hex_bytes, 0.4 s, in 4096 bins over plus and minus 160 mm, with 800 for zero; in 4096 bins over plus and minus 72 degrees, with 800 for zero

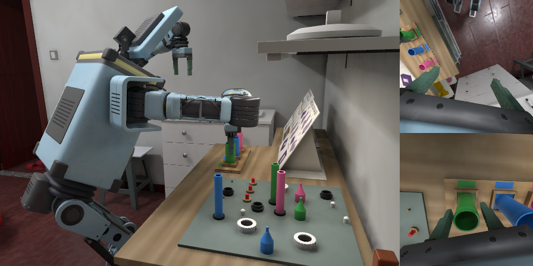R 121 389 1265, 0 100 0, 3 0 100, 58. L -88 74 1560, 0 100 0, -60 0 80, 110. Base. Camera 476, -1 24 97, 100 3 0

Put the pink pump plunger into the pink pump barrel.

7F37E17118047F9800794800800800800800800000800800800
